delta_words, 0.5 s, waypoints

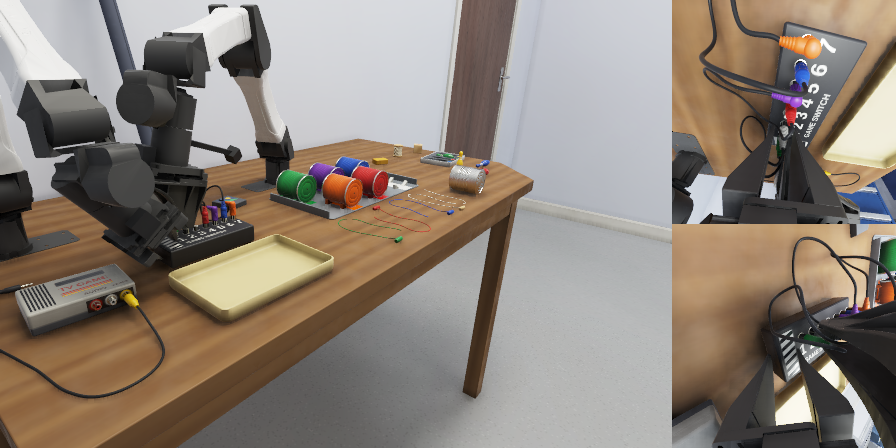R -264 284 613, 41 78 47, 52 -62 59, 33. L -241 258 664, -17 97 -18, 74 1 -67, 24. Camera 314, 1 36 93, 100 -3 0

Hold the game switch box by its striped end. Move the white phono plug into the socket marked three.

R tipaway 0 open 5 L close 1
